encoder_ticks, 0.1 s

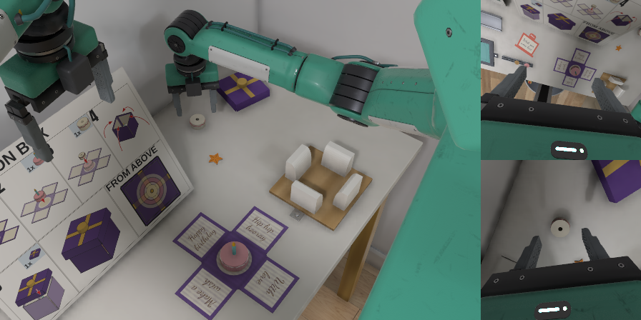R joints 40 33 -25 62 41 -93 55, 674 -455 57, -1 1 -100, -79 -62 0, 68. L joints 101 7 -89 83 -80 94 -103, 572 -77 410, 0 0 -100, 0 -100 0, 110. Torso joints 756. Base. Camera 146 205 885, 34 -54 -77, -86 -51 -2
2498,2426,1765,2754,2515,991,2675,68,3197,2128,1040,2994,1142,3117,871,110,756,0,0,2048

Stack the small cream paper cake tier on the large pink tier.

2496,2424,1763,2746,2510,1003,2672,46,3197,2128,1040,2993,1142,3117,871,110,755,0,0,2048
